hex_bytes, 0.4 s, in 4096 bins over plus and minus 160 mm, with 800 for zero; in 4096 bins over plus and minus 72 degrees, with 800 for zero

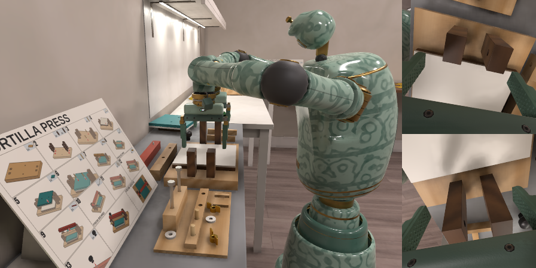R 37 273 1041, 2 98 19, -99 0 12, 110. L 8 275 813, 0 100 -5, -99 1 12, 110. Base. Camera 397, 0 29 96, 100 1 0

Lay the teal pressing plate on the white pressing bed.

7978005D080080080000C7FD7FA75C800800800002800800800
